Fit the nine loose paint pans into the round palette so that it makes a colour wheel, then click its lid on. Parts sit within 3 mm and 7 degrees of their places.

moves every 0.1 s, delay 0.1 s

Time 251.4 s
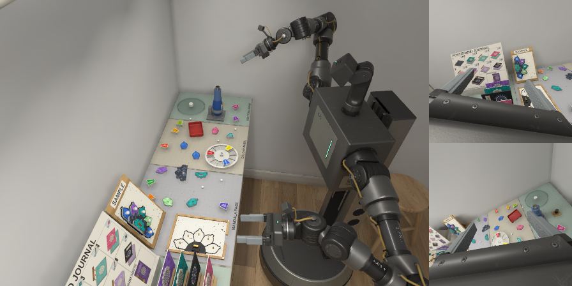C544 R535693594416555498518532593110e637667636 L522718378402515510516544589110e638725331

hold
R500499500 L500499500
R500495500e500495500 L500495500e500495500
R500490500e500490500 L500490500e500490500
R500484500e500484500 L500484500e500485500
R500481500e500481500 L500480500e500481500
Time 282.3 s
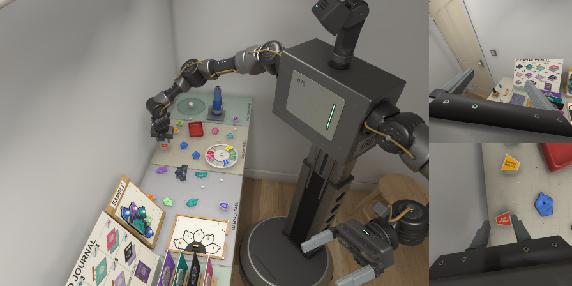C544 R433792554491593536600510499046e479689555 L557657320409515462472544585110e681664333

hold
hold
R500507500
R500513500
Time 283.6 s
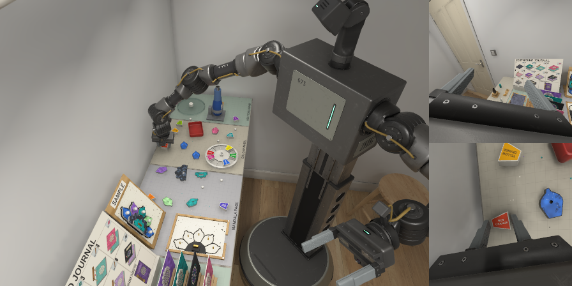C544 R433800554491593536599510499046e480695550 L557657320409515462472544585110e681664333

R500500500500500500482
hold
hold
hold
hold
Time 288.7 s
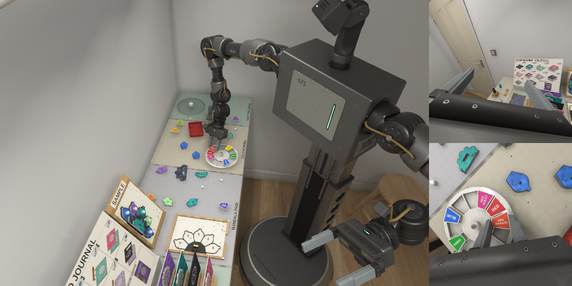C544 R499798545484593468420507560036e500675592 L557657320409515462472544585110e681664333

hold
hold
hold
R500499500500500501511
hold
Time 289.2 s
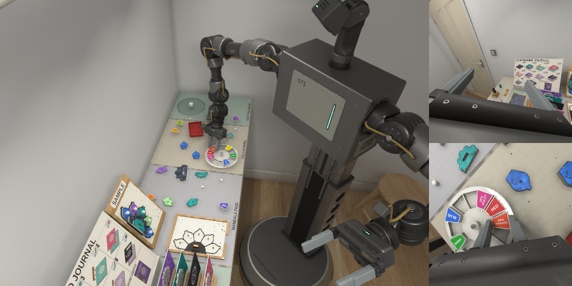C544 R499798545487594467420510560036e500675592 L557657320409515462472544585110e681664333

R500500500
hold
hold
hold
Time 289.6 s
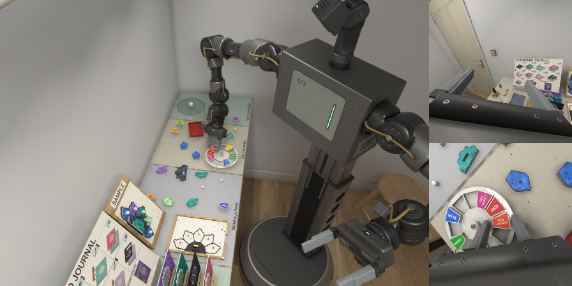C544 R499798545486593467420509560047e500675592 L557657320409515462472544585110e681664333

R500496501
R499489501
R491479507503500500500
R478470516510500501500
R466471525517501503500
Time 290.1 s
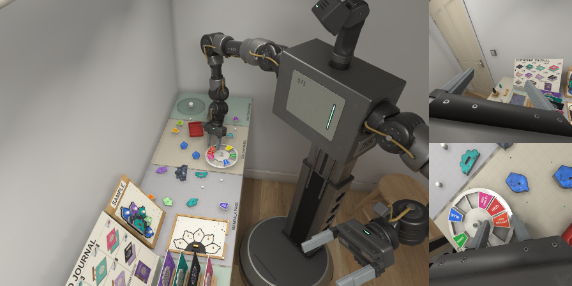C544 R497792547486594470420507560047e500667594 L557657320409515462472544585110e681664333

R458480531524501505500
R453490535526501507500
R448496537524500508500
R448500538514499503500
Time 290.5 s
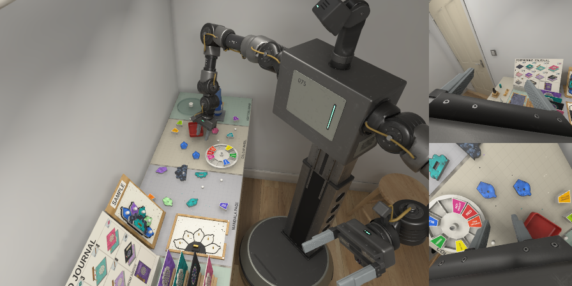C544 R480785560477597501421481559047e499663594 L557657320409515462472544585110e681664333

R449501539503498496500
R450502540495498489500
R452504537493498486500
R456508532494498485500
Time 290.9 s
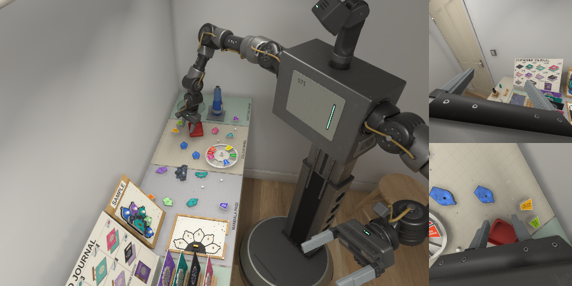C544 R461785573482598505419483556047e498664593 L557657320409515462472544585110e681664333

R465516525497499488500
R474521518499500492500
R487518510
R496510504
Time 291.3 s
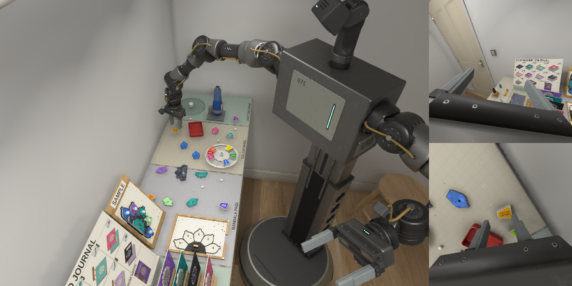C544 R446791584500600499417500556047e490676582 L557657320409515462472544585110e681664333

hold
hold
R500500500
hold
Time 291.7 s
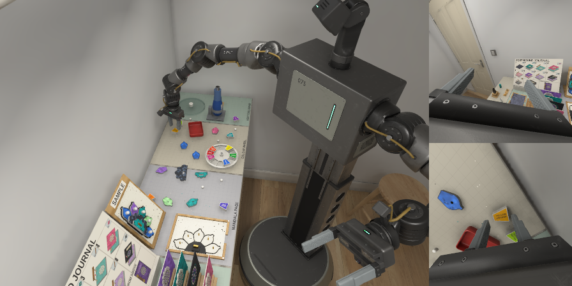C544 R446793585500600499417500556047e489679579 L557657320409515462472544585110e681664333

hold
hold
R500506500501499500505
R500512499
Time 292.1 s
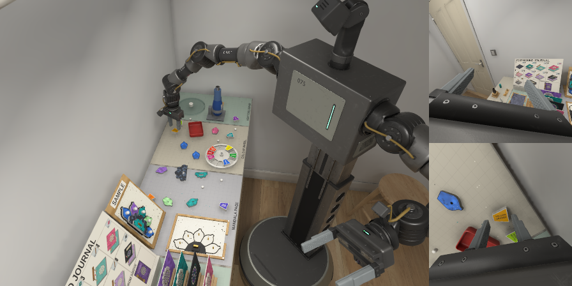C544 R445794585500600499417500556047e489679579 L557657320409515462472544585110e681664333

R500517499500500500500
R500516500
R500513500
R500507500
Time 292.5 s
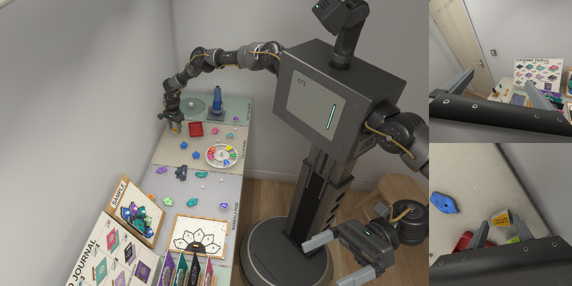C544 R445800584500600500417500555052e489685575 L557657320409515462472544585110e681664333

R500503501
hold
hold
hold
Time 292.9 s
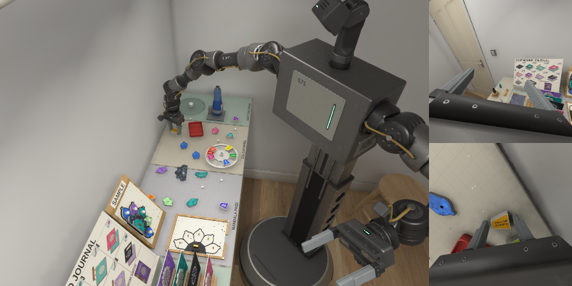C544 R445801584500600500417500555052e489686574 L557657320409515462472544585110e681664333

R500500500500500500476
hold
hold
hold
hold
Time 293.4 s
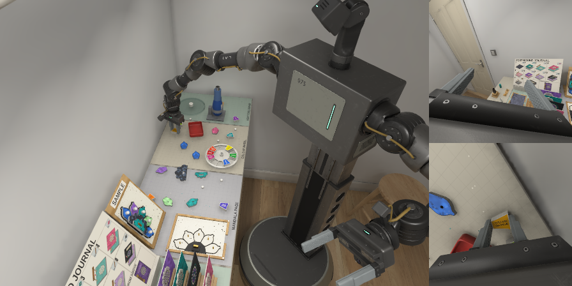C544 R445801584500600500417500555036e489686574 L557657320409515462472544585110e681664333

hold
R500499500
R502493499500500500490
R504485498501501500500
R512474495502506503500
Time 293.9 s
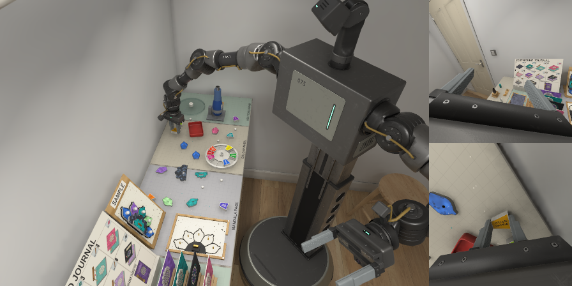C544 R446799584500600500417499556036e489683577 L557657320409515462472544585110e681664333

R519467491504510506500
R528465487505514509500
R536470481505517513500
R544478477505521515500
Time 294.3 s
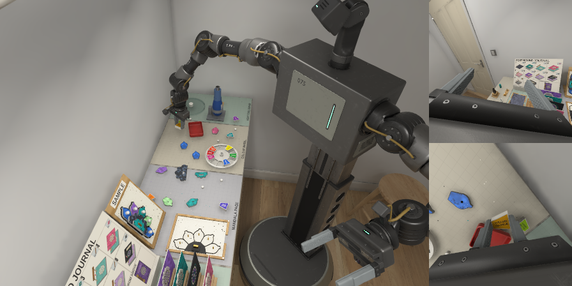C544 R454787581490599507427488567036e494670588 L557657320409515462472544585110e681664333

R551487473503524516500
R555495471499526514500
R556499472495527508500
R556501473493528502500
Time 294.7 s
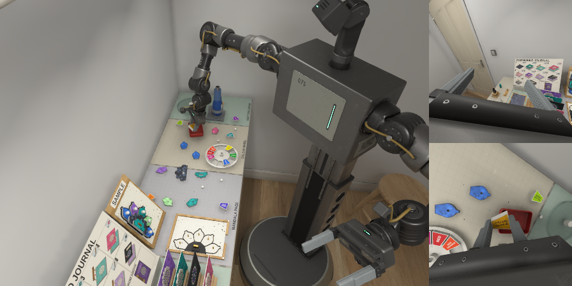C544 R478782569474595516462475589036e500662595 L557657320409515462472544585110e681664333

R555501473492527495500
R556503472493527490500
R555507472495526487500e489519487
R551514474497523487500
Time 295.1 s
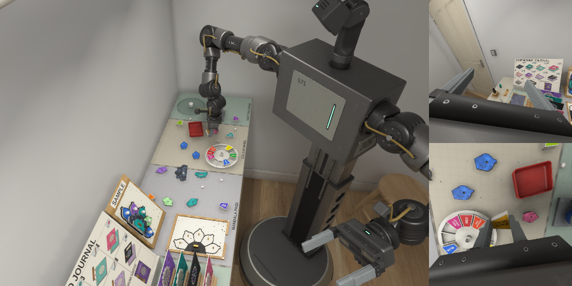C544 R498783560487598514492485599036e499665594 L557657320409515462472544585110e681664333

R541522479499518490500
R530527486500513494500
R515521493500507498500
R505511498500503499500
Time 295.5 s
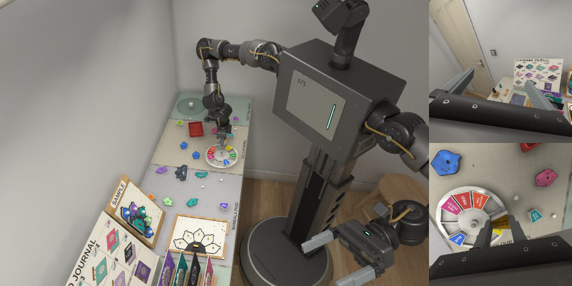C544 R513792552502599514514486598036e495678586 L557657320409515462472544585110e681664333

R501503500
hold
R500500500
hold
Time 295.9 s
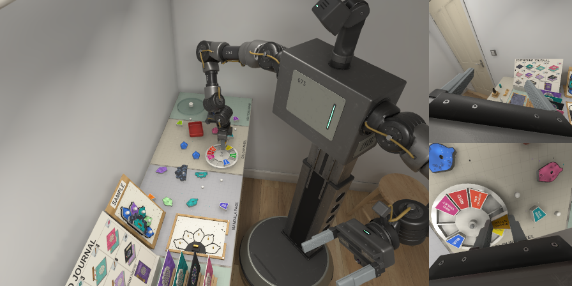C544 R514793552502599514515486598036e495679586 L557657320409515462472544585110e681664333

hold
R499502500
R499504499500500501500
R499505499
R500505500
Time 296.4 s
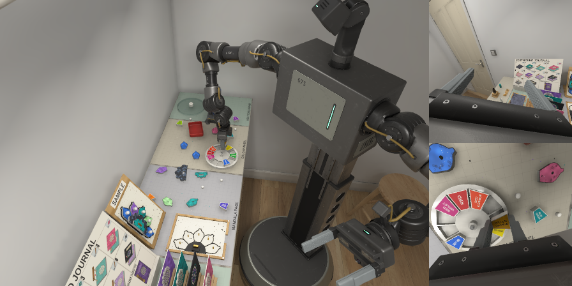C544 R513794552502599514515486598036e495679585 L557657320409515462472544585110e681664333

R500506500
R500506500
R500505499
R500503497
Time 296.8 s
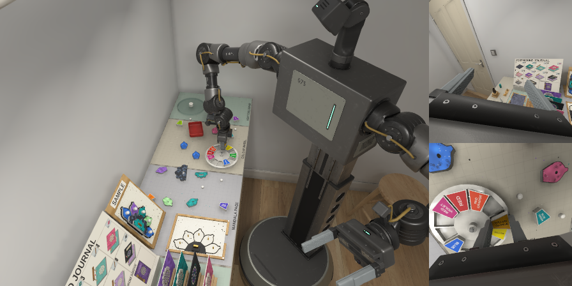C544 R513796552501599514515486598036e495681585 L557657320409515462472544585110e681664333

R499502496499500500500
R499501496498500500500
R500502498495500501500
R501503500492500501500
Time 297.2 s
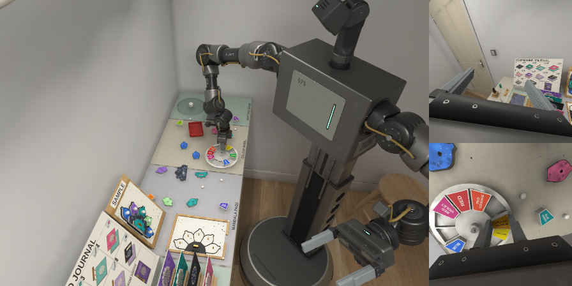C544 R513798551502599512515488598036e496681585 L557657320409515462472544585110e681664333

R500504500491500501500
R500504501493500501500
R500503500495500502500
R500501500498500501500
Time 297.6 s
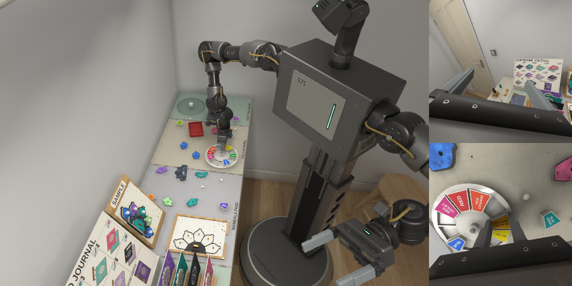C544 R513799551500600501515499599036e498679588 L557657320409515462472544585110e681664333

hold
hold
R499500500500500500516
hold
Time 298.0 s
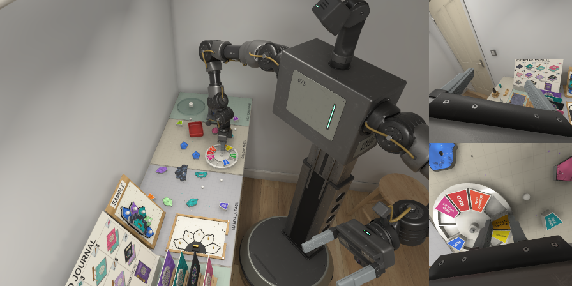C544 R513799551500600500515500599036e498679588 L557657320409515462472544585110e681664333

hold
hold
hold
hold
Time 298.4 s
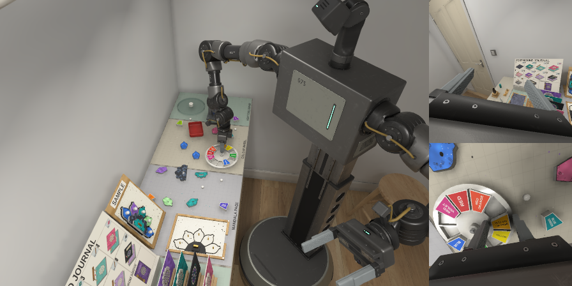C544 R513799551500600500515500599052e498679588 L557657320409515462472544585110e681664333

R501498500
R501492501
R502482507501499501500
R506471519502496503500
R511467533505492505500
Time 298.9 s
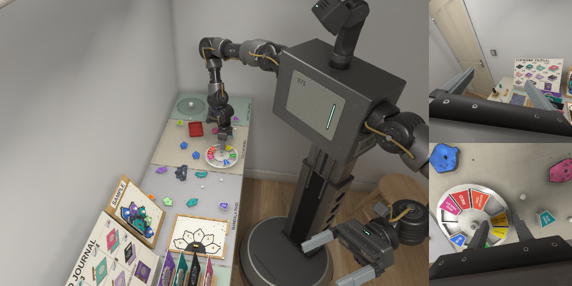C544 R513795552499600501514499599052e499676590 L557657320409515462472544585110e681664333

R516473547510489507500
R519484556514487507500
R520494561515485504500
R519499561512485500500
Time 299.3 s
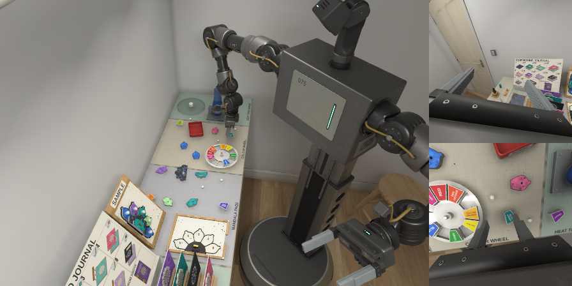C544 R520785575488598517496483598052e504664597 L557657320409515462472544585110e681664333

R518500560503485494500
R518501560494485491500
R519503561488486490500
R519508557487487492500
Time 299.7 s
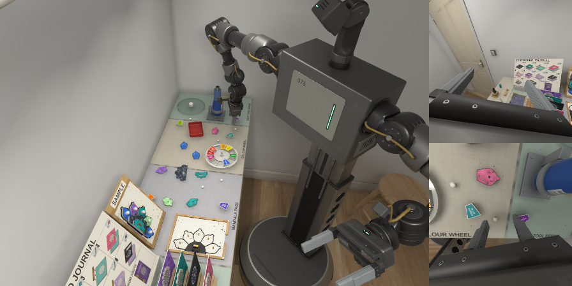C544 R527785597493599514476485596052e506659599 L557657320409515462472544585110e681664333

R514516544489490494500
R510522530493493497500
R505518514497496499500
R502510504
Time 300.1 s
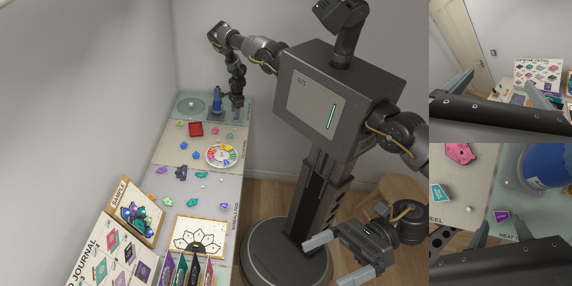C544 R532793614500600500463500593052e508667600 L557657320409515462472544585110e681664333

hold
hold
hold
hold
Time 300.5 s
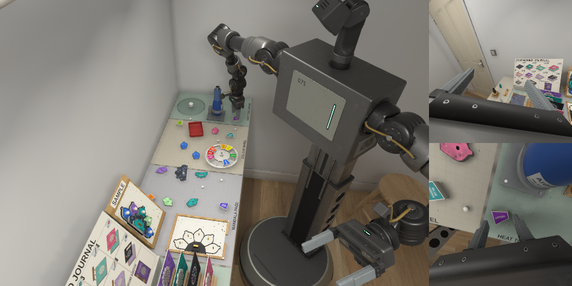C544 R532793614500600500462500593052e508668600 L557657320409515462472544585110e681664333

R500506500
R501513500
R501517500
R501516500500501500500
